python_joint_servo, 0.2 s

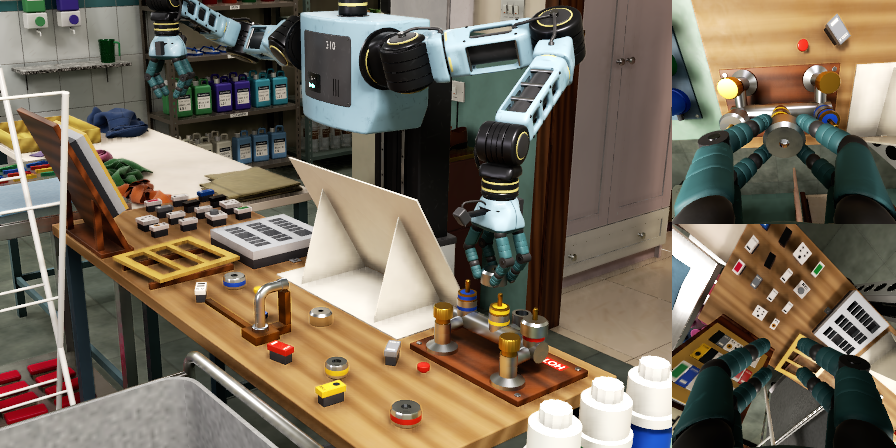R joints 142 100 -118 125 -82 114 74, 320 -400 355, 0 0 -100, -71 71 0, 27, tips 19 -22 131, 19 22 131, -19 22 131, -19 -22 131. L joints 73 142 -103 119 -89 63 -112, 115 563 165, 1 0 -100, 4 -100 1, 24, tips 19 20 130, 19 -20 130, -19 -19 130, -19 21 130. Torso joints 845. Base. Camera 1011 1592 684, -47 -83 -31, -87 50 -1
right.servo_j([2.483, 1.745, -2.052, 2.189, -1.430, 1.997, 1.295])
right.gripper.move(0.027)
right.move_thumb(0.019, -0.022, 0.131)
right.move_index(0.019, 0.022, 0.131)
right.move_middle(-0.019, 0.022, 0.131)
right.move_ring(-0.019, -0.022, 0.131)
left.servo_j([1.277, 2.476, -1.805, 2.083, -1.558, 1.093, -1.956])
left.gripper.move(0.024)
left.move_thumb(0.019, 0.020, 0.130)
left.move_index(0.019, -0.020, 0.130)
left.move_middle(-0.019, -0.019, 0.130)
left.move_ring(-0.019, 0.021, 0.130)
torso.move(0.845)
base.move(0.000, 0.000, 0.000)

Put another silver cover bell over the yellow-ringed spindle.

right.servo_j([2.484, 1.744, -2.051, 2.187, -1.429, 1.998, 1.295])
left.servo_j([1.280, 2.485, -1.843, 2.068, -1.576, 1.067, -1.917])
left.gripper.move(0.009)
left.move_thumb(0.019, 0.008, 0.126)
left.move_index(0.019, -0.002, 0.124)
left.move_middle(-0.019, -0.002, 0.124)
left.move_ring(-0.019, 0.004, 0.124)
